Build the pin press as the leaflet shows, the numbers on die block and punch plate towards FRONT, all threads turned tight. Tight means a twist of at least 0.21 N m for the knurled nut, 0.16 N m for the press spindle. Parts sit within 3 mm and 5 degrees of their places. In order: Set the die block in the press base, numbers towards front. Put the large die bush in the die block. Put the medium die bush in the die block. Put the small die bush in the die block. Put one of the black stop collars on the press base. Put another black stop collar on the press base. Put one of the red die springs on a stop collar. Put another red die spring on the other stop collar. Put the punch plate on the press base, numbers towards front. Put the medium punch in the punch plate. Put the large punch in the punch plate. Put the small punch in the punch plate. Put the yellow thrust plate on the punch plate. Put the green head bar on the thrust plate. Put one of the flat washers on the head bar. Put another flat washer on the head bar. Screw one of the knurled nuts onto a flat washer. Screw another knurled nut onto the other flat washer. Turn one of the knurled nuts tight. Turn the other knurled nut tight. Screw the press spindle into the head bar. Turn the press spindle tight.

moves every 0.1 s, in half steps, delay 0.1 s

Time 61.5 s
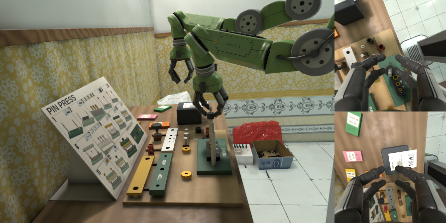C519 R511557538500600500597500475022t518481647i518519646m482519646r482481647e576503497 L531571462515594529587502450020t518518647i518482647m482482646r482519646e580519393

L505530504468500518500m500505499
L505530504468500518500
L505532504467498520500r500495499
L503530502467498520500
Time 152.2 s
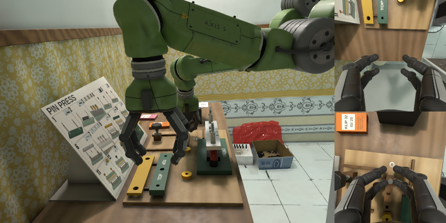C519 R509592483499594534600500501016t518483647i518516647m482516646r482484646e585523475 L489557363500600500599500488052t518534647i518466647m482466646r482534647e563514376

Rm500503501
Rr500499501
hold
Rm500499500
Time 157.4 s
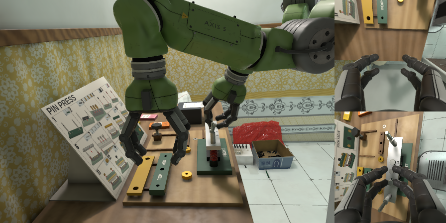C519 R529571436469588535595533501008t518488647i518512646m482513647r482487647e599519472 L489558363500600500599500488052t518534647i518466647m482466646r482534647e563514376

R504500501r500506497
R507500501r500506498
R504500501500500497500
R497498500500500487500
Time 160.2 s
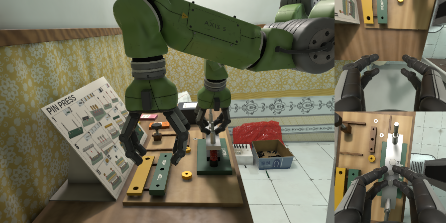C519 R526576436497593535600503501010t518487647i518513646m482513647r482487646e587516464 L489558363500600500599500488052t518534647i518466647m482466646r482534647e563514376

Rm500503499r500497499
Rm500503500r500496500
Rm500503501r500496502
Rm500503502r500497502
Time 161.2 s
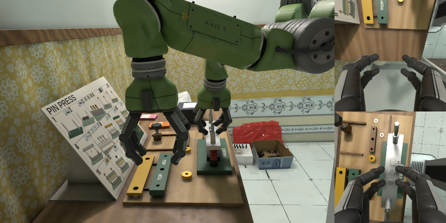C519 R526576436497593535600503501022t518481647i518519646m482519647r482481647e587516464 L489558363500600500599500488052t518534647i518466647m482466646r482534647e563514376

R497444520497500500500
R494434541494502501500 L502500504t500497500i500503500m500502500r500497500
R485444565491502498500 L498508519i500505499m500504499r500495499
R480462585488500499500e510506530 L491518538t500489498i500517496m500516497r500484497e496500505
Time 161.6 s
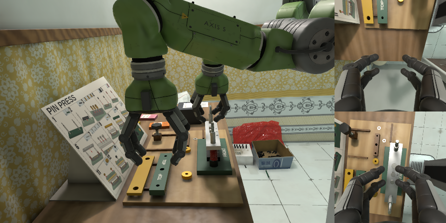C519 R525565440496594533600504500022t518481647i518519646m482519647r482481647e589513466 L489558363500600500599500488051t518534647i518466647m482466646r482534647e563514376

R477478596487500497500 L481530561t500499500i500501500m500501500r500499500
R475488597487502497500 L476540577t500491498i500511498m500510498r500489498
R474490596488502499500 L474544586t500503501i500494502m500495502r500506502
R475490597487502500500 L473546588i500495501
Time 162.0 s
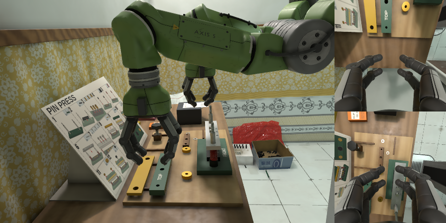C519 R520559459498597523600502499022t518481647i518519646m482519647r482481647e591514473 L485564375500600500599500488037t518527646i518475646m482474645r482526645e561515379

R475492597487502500500 L473548588m500494502
R477490596487500500500 L474548589r500503500
R477490596487500500500 L474546589
R477492596488502499500 L474546586
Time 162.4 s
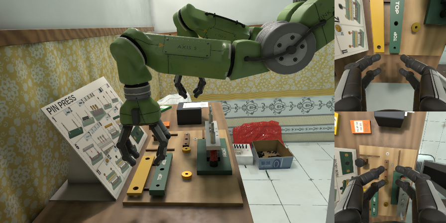C519 R514558480499599512600501498022t518481647i518519646m482519647r482481647e589515478 L478575394501600500599499488043t518529647i518471646m482471647r482530647e555515385

R475492594490502500500 L475548584
R477494588490502500500 L476548580
R484500566492500501500 L482538559
R491504541494500501500 L490528535
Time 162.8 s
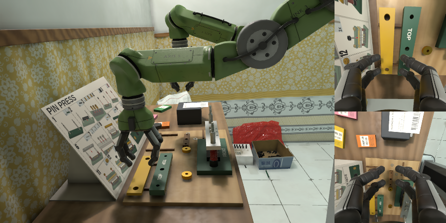C519 R508556500500600502600500497022t518481647i518519646m482519647r482481647e581513484 L472586412501600499599499488043t518530647i518470646m482470647r482530646e546512393

R498502519 L498514516
hold
L502498497
hold
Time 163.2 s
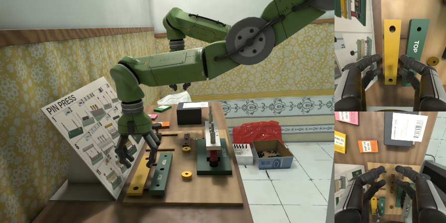C519 R507557506500600499600500497022t518481647i518519646m482519647r482481647e579513486 L471590417500600500599500488043t518530647i518470646m482470647r482530646e543511396

hold
hold
hold
L500500497
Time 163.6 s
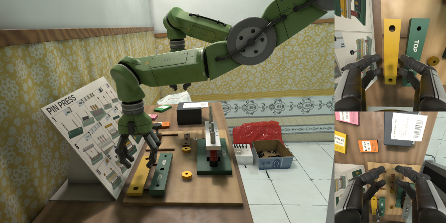C519 R507557506500600500600500497022t518481647i518519646m482519647r482481647e579513486 L471590417500600500599500488043t518530647i518470646m482470647r482530646e544511396

hold
hold
hold
L503512500
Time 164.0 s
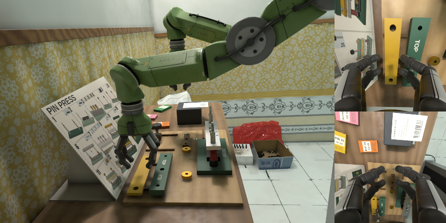C519 R507557506500600500600500497022t518481647i518519646m482519647r482481647e579513486 L470590417500600500599500488043t518530647i518470646m482470647r482530646e543511396

L503526500
L503530500
L504526498
L504514498
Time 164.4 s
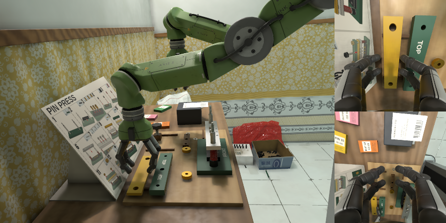C519 R507557506500600500600500497022t518481647i518519646m482519647r482481647e579513486 L470595417500600500599500488043t518530647i518470646m482470647r482530646e542511396

L501504498
L497498500
L492498501
L489498501
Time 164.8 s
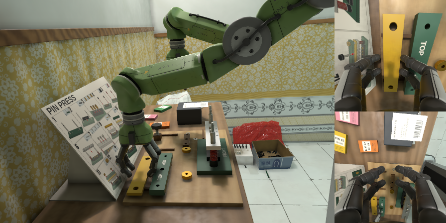C519 R507557506500600500600500497022t518481647i518519646m482519647r482481647e579513486 L470597417500600500599500488044t518530647i518470646m482470647r482530646e541510396

L490498500
L496500499
hold
L506498499
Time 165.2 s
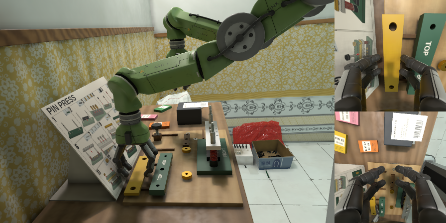C519 R507557506500600500600500497022t518481647i518519646m482519647r482481647e579513486 L468597417500600500599500488044t518530647i518470646m482470647r482530646e538508397

L510500497
L508506499
L504508498
L503506500
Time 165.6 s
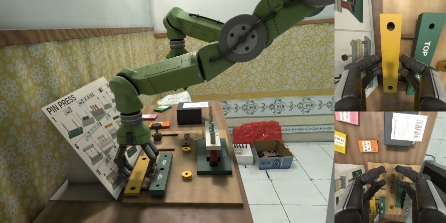C519 R507557506500600500600500497022t518481647i518519646m482519647r482481647e579513486 L469598417500600500599500488044t518530647i518470646m482470647r482530646e539509397

L503504500
L503504500
hold
L504500498
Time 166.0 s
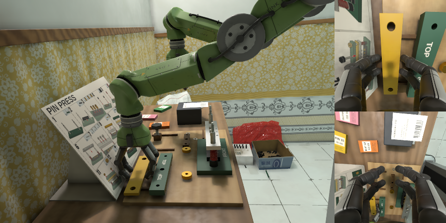C519 R507557506500600500600500497022t518481647i518519646m482519647r482481647e579513486 L469599417500600500599500488044t518530647i518470646m482470647r482529646e538509397

Lt500497500i500503500m500503500
Lt500495500i500505500m500505500
Lt500495500m500505500
Lt500495500i500505500m500505500
Lt500494498i500507498m500508498r500493499
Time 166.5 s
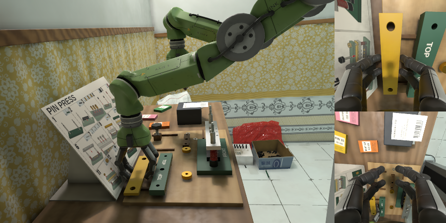C519 R507557506500600500600500497022t518481647i518519646m482519647r482481647e579513486 L469599417500600500599500488037t518527647i518473647m482474647r482529646e538509397

Lt500484494i500522492m500522492r500478493
Lt500475489i500534484m500534484r500466486
Li500534485
Lt500477491i500533486m500532486r500469488
Li500532486r500470488
hold
Lt500478492i500532487m500531487
Lr500471489
Li500531487
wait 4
L504496498
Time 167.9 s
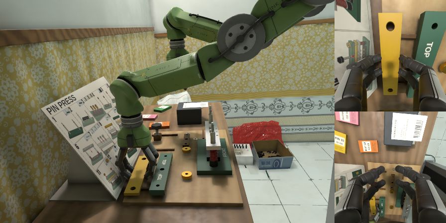C519 R507557506500600500600500497022t518481647i518519646m482519647r482481647e579513486 L469599417500600500599500488034t518525646i518475646m482476646r482526646e539509397

hold
hold
L506476499
L513454503
